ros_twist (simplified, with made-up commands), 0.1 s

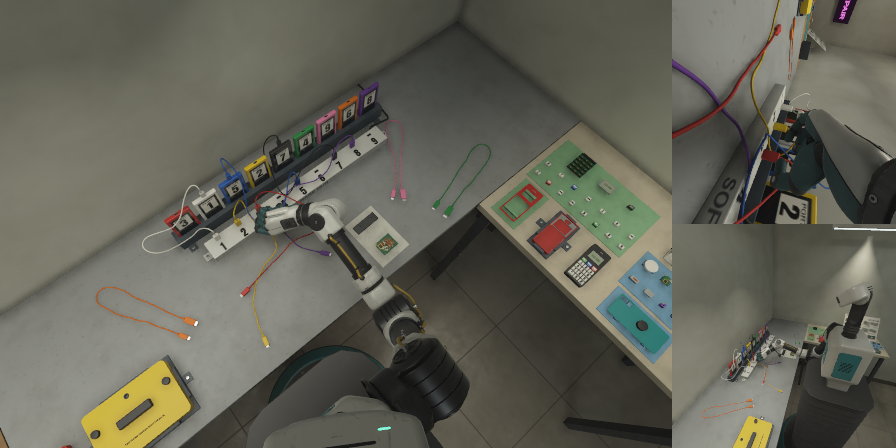R 582 -198 69, 86 8 -50, -6 100 7, 16, tips 17 25 106, 17 69 108, 7 44 74, -10 40 66, -21 39 59. Base. Camera 93 -60 1143, 29 -24 -93, -62 -78 1

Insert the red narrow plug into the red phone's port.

twist: {linear: {x: 0.000, y: 0.000, z: 0.000}, angular: {x: 0.00, y: 0.00, z: 0.00}}
gripper: {position: 0.016}
thumb: {thumb_x: 0.000, thumb_y: 0.000, thumb_z: 0.000}
index: {index_x: 0.000, index_y: 0.000, index_z: 0.000}
middle: {middle_x: 0.000, middle_y: 0.000, middle_z: 0.000}
ring: {ring_x: 0.000, ring_y: 0.000, ring_z: 0.000}
little: {little_x: 0.000, little_y: 0.000, little_z: 0.000}
cmd_vel: {linear: {x: 0.000, y: 0.000}, angular: {z: 0.00}}
